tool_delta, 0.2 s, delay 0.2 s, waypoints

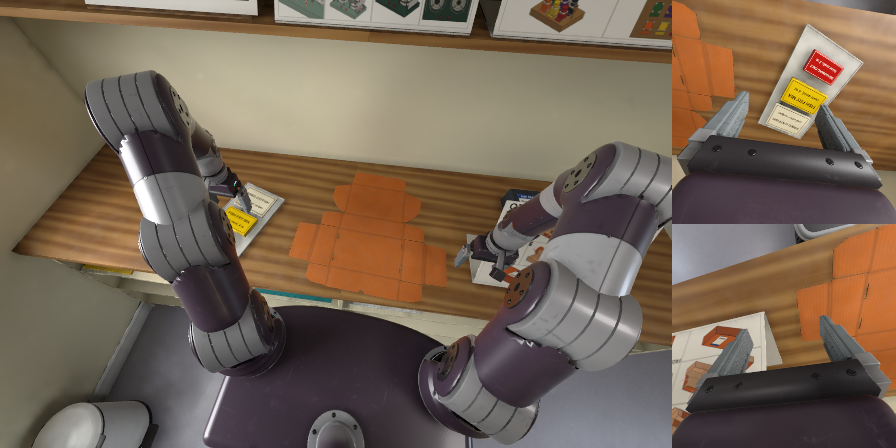R 407 709 306, 0 100 0, -98 0 21, 94. L -306 634 464, 0 100 0, -98 0 21, 94. Base. Head 12 58. Camera 863, 0 85 53, 100 0 0

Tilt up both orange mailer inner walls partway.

R501497500500500500500 L501496498500500500500 B503507492
